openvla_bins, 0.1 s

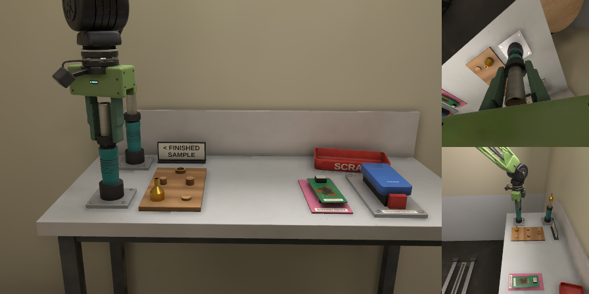R -214 -13 768, 0 95 30, -95 -10 31, 37. Camera 340, 0 -95 -30

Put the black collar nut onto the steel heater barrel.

128 128 128 128 157 137 76
